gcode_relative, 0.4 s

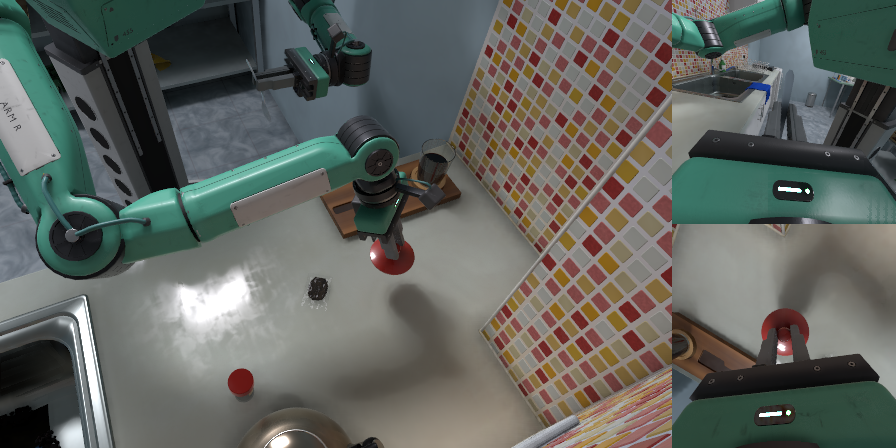R 690 -65 115, 36 7 -93, 19 -98 0, 20. L 308 57 191, -47 -88 8, -88 47 0, 10. Base. Camera 810 -491 755, -28 51 -81, 83 56 7

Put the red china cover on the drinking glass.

T1 G91 G1 X-12.9 Y89.6 Z21.2 A-0.1 B0.0 C8.1 S15.2
T2 G91 G1 X0.0 Y0.0 Z0.0 A0.0 B0.0 C0.0 S7.2
